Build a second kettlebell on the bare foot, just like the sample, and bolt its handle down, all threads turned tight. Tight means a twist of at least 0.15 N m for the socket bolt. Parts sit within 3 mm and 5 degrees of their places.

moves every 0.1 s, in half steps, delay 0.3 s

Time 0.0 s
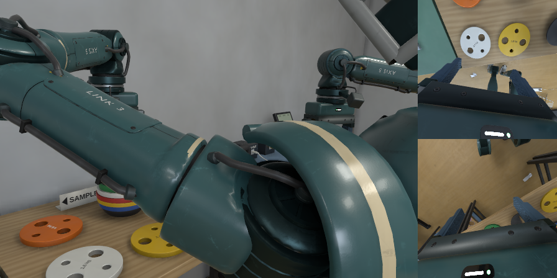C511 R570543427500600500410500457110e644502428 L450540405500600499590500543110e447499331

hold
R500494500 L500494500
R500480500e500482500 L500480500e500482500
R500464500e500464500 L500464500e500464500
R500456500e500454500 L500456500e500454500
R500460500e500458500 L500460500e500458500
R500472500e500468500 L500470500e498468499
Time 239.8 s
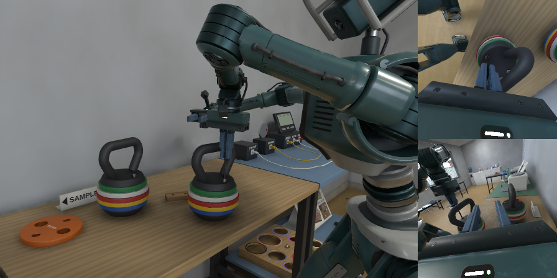C511 R486534521465500406406500535034e578514564 L513554461497600503415496553006e507481387

L502500501498624504500
L502500501498624504500
L502500501498622504500
L502500501498624504500e496516500
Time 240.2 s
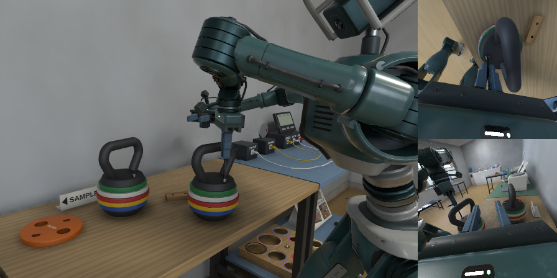C511 R486534521465500406406500535034e578513564 L513554461498600503488497599006e505486386

L502500501498624504500
L502500501498616504500
L500494500499574502500
L500490500500520500500
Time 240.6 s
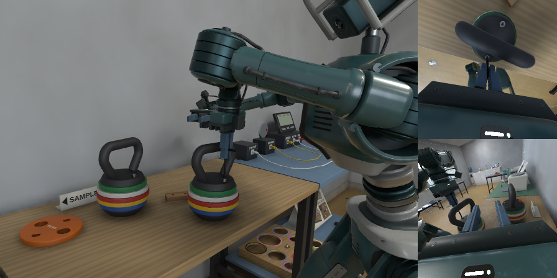C511 R486534521465500406406500535034e578513564 L513554461498600503570500572006e504491386

L500490500501456498500
L500496500502406496500e505480503
L500500500500382496500
L500500500502376496500
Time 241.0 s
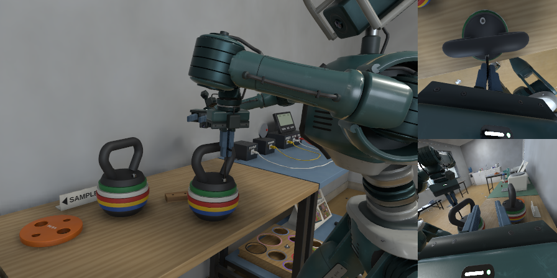C511 R486534521465500406406500535034e578513564 L513553461498600503591501540006e504493386

L498500499503378495500
L499500497503378495500
L498500499502376496500e508474502
L501500498502376496500
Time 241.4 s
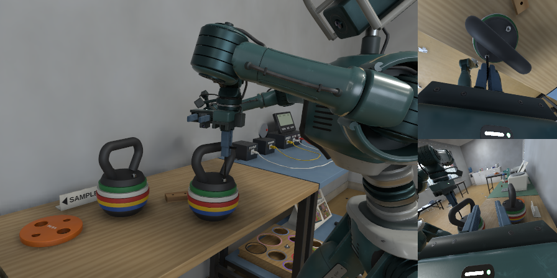C511 R486534521465500406406500535034e578513564 L513553461498600502531499595006e505489386

L502498501502378496500
L503500499503378495500
L500500500502378496500e513470505
L501500498502376496500
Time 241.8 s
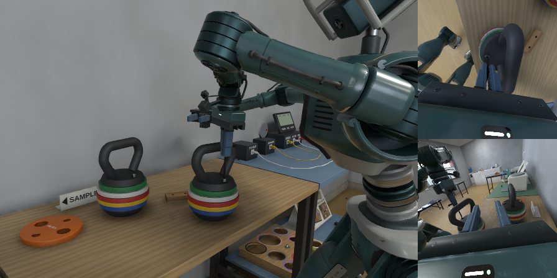C511 R486534521465500406406500535034e578513564 L513553461498600502446497584006e506484386

L502500501502376496500
L502500501503378495500
L500500500502376496500e518466509
L500500500502376496500
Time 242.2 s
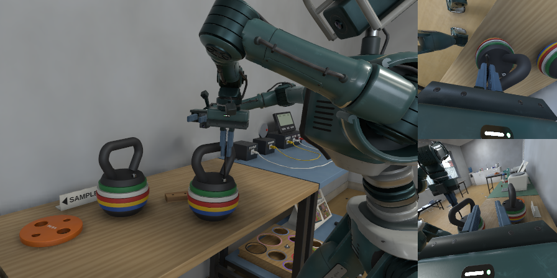C511 R486534521465500406406500535034e578514564 L513553461498600502401498512006e508479387

L502500501502376496500
L502500501502376496500
L500498500502378496500
L500498500502378496500e531462518
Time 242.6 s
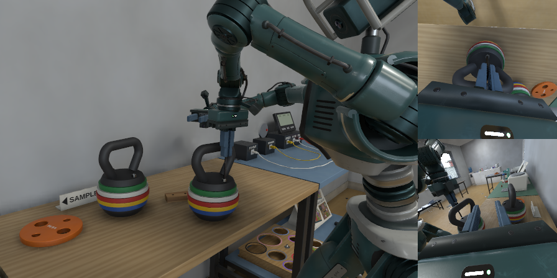C511 R486534521465500406406500535034e578513564 L513553461498600502429500430006e512472389

L500500500502376496500
L499500502502378496500
L499500502503376495500
L500500500502386496500
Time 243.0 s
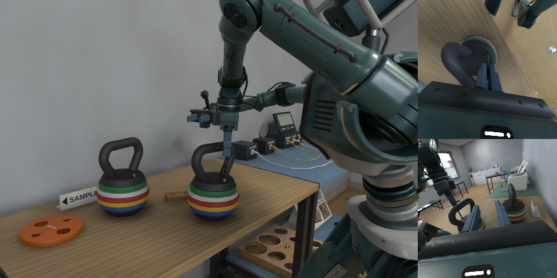C511 R486534521465500406406500535034e578513564 L513553461498600502508502400006e517465392

L500500500501428498500
L500502500500472500500
L498506499
L500508500
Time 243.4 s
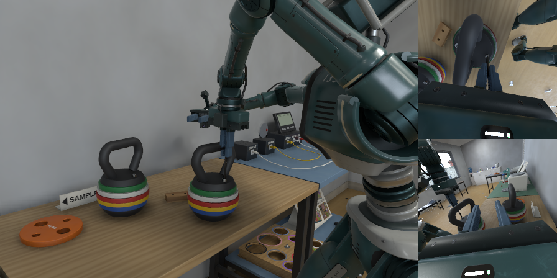C511 R486534521465500406406500535034e578513564 L513553461498600502580503440006e524459397

hold
hold
hold
L501502498500548500500
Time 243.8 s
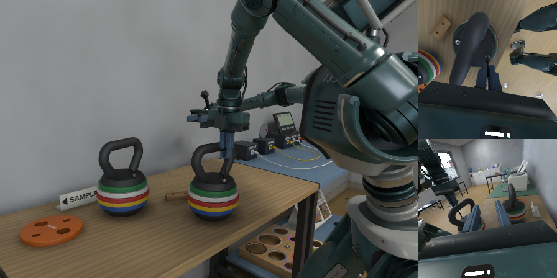C511 R486534521465500406406500535034e578513564 L513554461498600502583503444006e525458398

L501502498499598502500
L501502498499620502500
L501502498496624503500
L502502501496622503500
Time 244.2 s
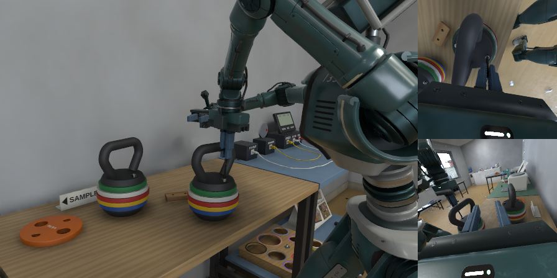C511 R486534521465500406406500535034e578513564 L513554461497600502568504427006e524459397

L501502498498622504500
L501502498499624502500e475532483
L501500498498624504500
L500500500496622503500
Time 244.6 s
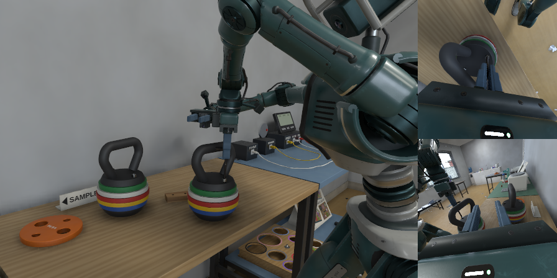C511 R486534521465500406406500535034e578513564 L513554461498600502487501401006e516466393

L500500500496624503500
L500500500499622502500
L500500500498624504500
L500500500498624504500e487526491
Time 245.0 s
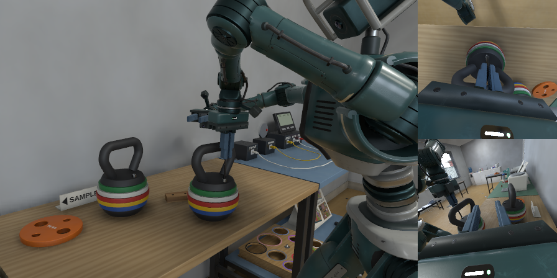C511 R486534521465500406406500535034e578514564 L513554461498600502415499448006e512473389

L500500500498622504500
L500500500499622502500
L499500502498624504500
L501500503498624504500
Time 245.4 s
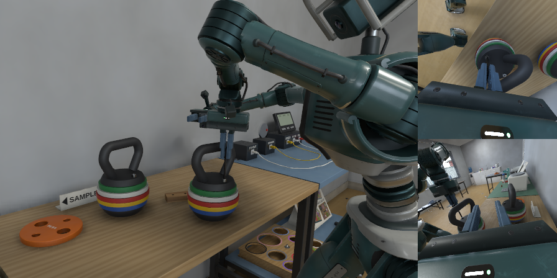C511 R486534521465500406406500535034e578513564 L513554461497600502406497534006e508480388

L501500503498624504500e494520499
L502500501498622504500
L502500501498624504500
L502502501498624504500
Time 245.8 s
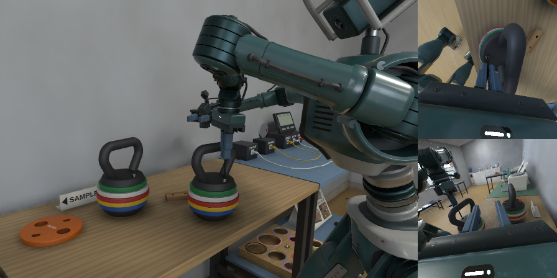C511 R486534521465500406406500535034e578513564 L513554461497600502466497594006e506486386

L500502500496622503500
L500502500496624503500e496516500
L502500501496614503500
L502494501499574502500
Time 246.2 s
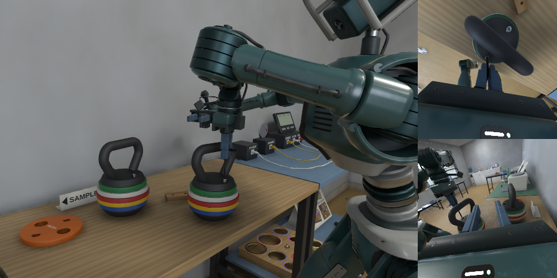C511 R486534521465500406406500535034e578514564 L513554461497600503552499585006e504490386

L500490500500522500500
L500490500501456498500
L500496500502406496500
L501500498502382496500e506478501
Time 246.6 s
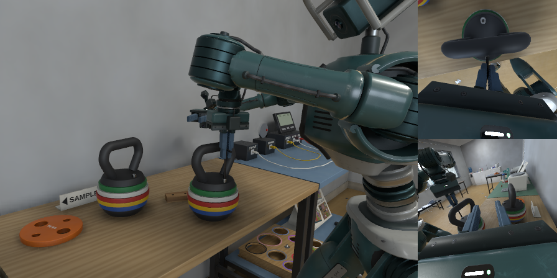C511 R486534521465500406406500535034e578513564 L513554461498600502593501537006e504493386

L499500497502378496500
L500498500502376496500
L500498500503378495500
L500500500503378495500e506478501
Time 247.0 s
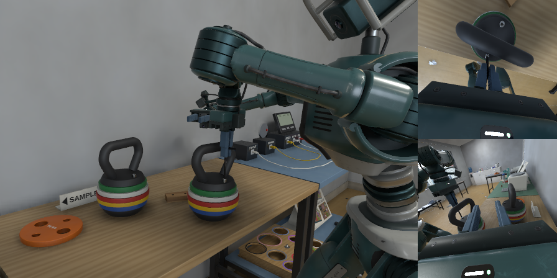C511 R486534521465500406406500535034e578514564 L513553461498600502551499586006e504490386

L499500497502378496500
L500500500502376496500
L503500499502376496500e512472504
L500500500502376496500
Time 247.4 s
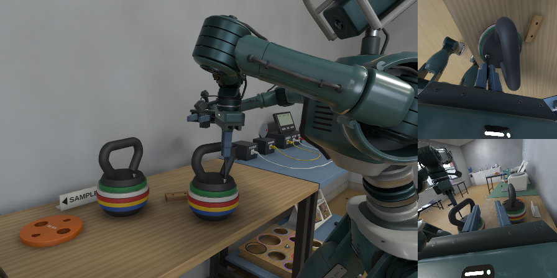C511 R486534521465500406406500535034e578514564 L513553461498600502467497594006e506486386

L502500501502376496500
L500500500503376495500
L501500498502376496500e517466506
L500500500502376496500
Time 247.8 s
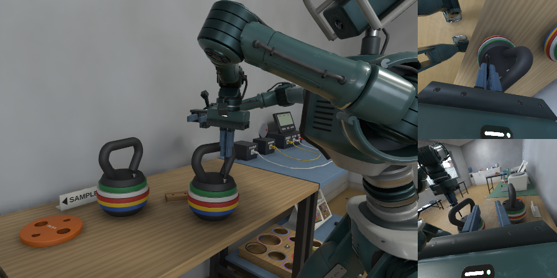C511 R486534521465500406406500535034e578514564 L513553461498600502406497534006e508480387

L502500501502376496500
L502500501502378496500
L500500500502378496500
L500498500502378496500e528462516
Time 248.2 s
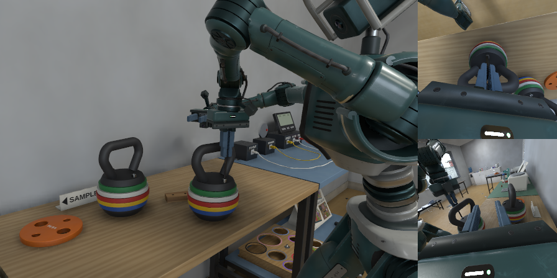C511 R486534521465500406406500535034e578513564 L513553461498600502415500447006e511474389

L500500500502378496500
L502500501502378496500
L499500502502376496500
L499498502502376496500
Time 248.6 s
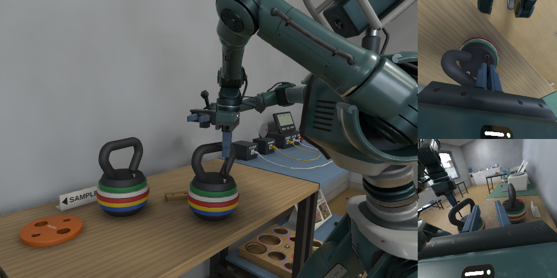C511 R486534521465500406406500535034e578513564 L513553461498600502487502401006e516467391

L500500500502386496500
L500500500501426498500
L500502500
L500506500
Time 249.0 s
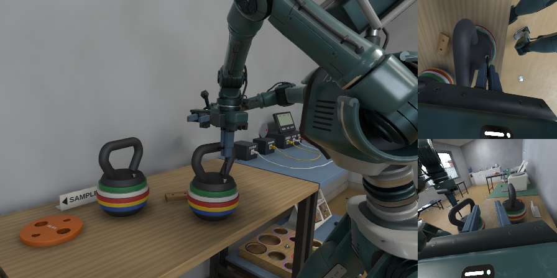C511 R486534521465500406406500535034e578513564 L513553461498600502568503427006e522460396

L500508500
L500506500500500500500
hold
hold
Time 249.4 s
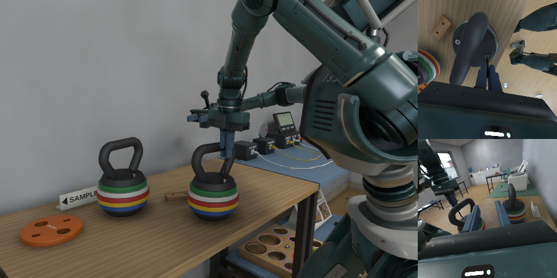C511 R486534521465500406406500535034e578513564 L513554461498600502583503444006e525458398

hold
L501500498500550500500
L501502498499598502500
L501502498498622504500
L501502498498624504500
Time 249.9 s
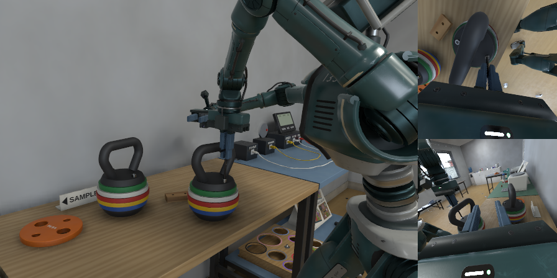C511 R486534521465500406406500535034e578513564 L513554461498600502583503444006e525458398

L500502500496622503500
L500502500496624503500e472534484
L501502498498622504500
L501500498498622504500
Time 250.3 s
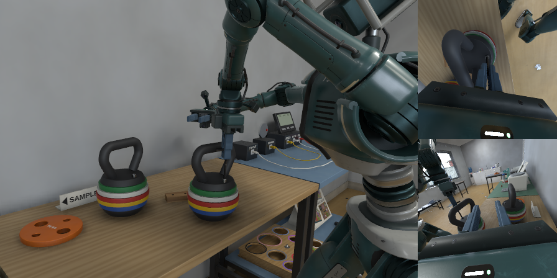C511 R486534521465500406406500535034e578513564 L513554461497600503519503402006e518464394

L500500500498622504500
L500500500497622501500
L500500500499624502500
L500500500498624504500e485528490
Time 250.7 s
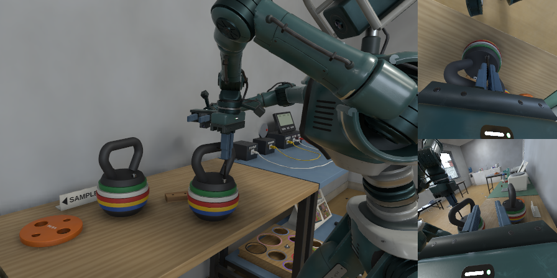C511 R486534521465500406406500535034e578513564 L513555461497600502436500423006e513471390

L500500500498624504500
L499500502498624504500
L499500502498622504500
L499500502498624504500e491522495
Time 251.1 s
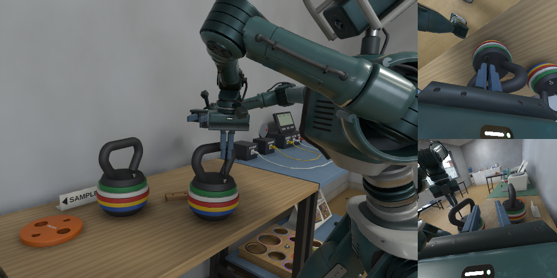C511 R486534521465500406406500535034e578513564 L513555461498600502400498501006e509478388

L502500501498624504500
L502500501498622504500
L502500501498624504500
L502500501496624503500
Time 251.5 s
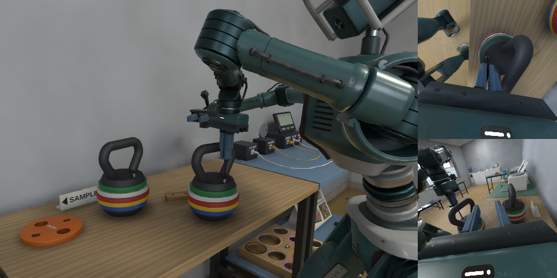C511 R486534521465500406406500535034e578513564 L513555461497600502438497578006e506484387

L500502500496622503500e496516500
L502502501496622503500
L502502501498622504500
L502500501498616504500
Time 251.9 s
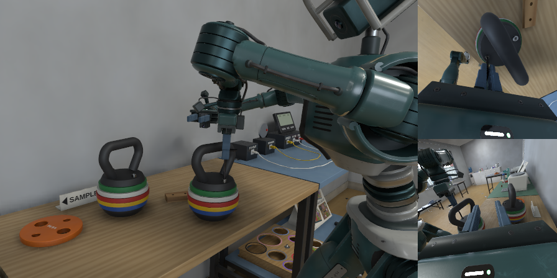C511 R486534521465500406406500535034e578513564 L513555461497600502521498598006e505489386

L500494500499574502500
L500490500500522500500
L500490500501456498500
L500496500502406496500e504480500
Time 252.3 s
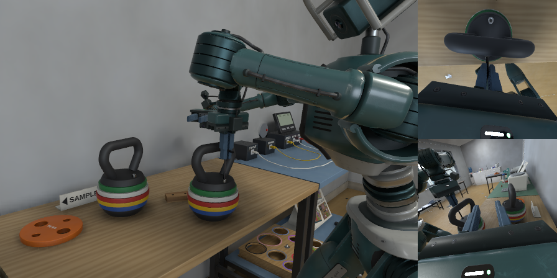C511 R486534521465500406406500535034e578513564 L513555461497600502588501548006e504492386

L500500500503382495500
L498500499502378496500
L501500498500378496500
L500498500503376495500e508476502
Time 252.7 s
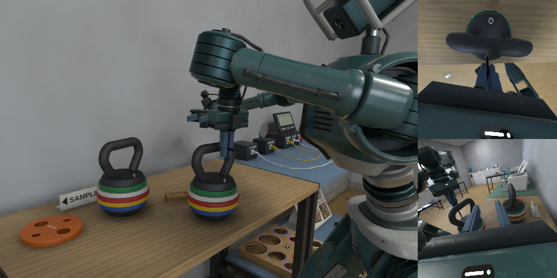C511 R486534521465500406406500535034e578513564 L513553461498600503576500565006e504491386

L500500500503378495500
L501500498502376496500
L501500498502376496500
L500498500502376496500e512470504
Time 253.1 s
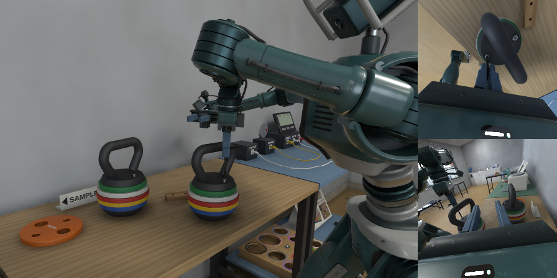C511 R486534521465500406406500535034e578513564 L513553461498600502499498600006e505486386

L501500498503376495500
L500500500502378496500
L502500501502378496500
L502500501502376496500
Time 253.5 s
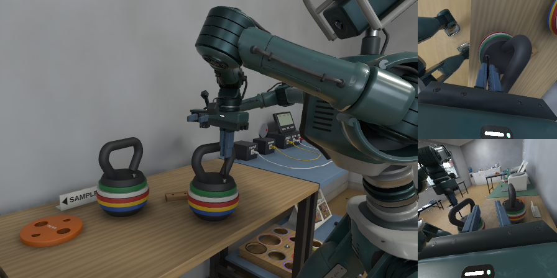C511 R486534521465500406406500535034e578514564 L513553461498600502421497562006e507481387

L500500500502376496500e520464510
L500500500502378496500
L500498500502376496500
L502500501502378496500
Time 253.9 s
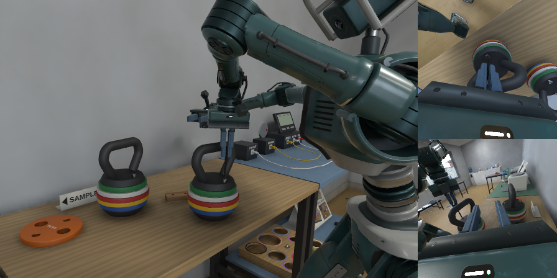C511 R486534521465500406406500535034e578513564 L513553461498600502402499478006e510476388

L500500500502376496500
L500500500502378496500
L500500500502376496500e535462520
L500500500502376496500
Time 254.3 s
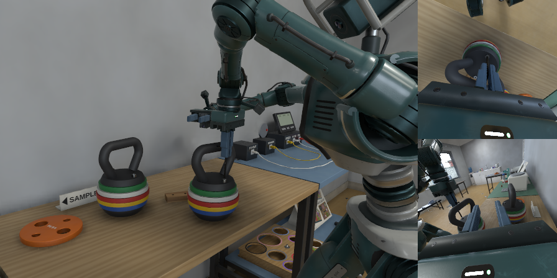C511 R486534521465500406406500535034e578513564 L513553461498600502455501411006e514469391

L499500502502376496500
L499500502502386496500
L500500500502428496500
L500500500501470498500
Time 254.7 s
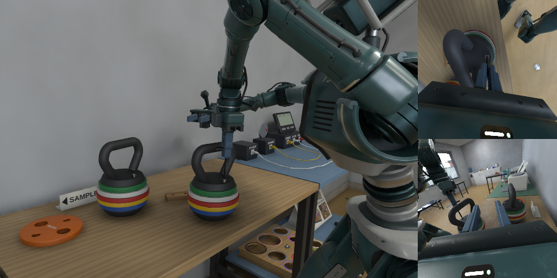C511 R486534521465500406406500535034e578514564 L513553461498600502541503409006e521461395

L501506498
L500510500
hold
hold
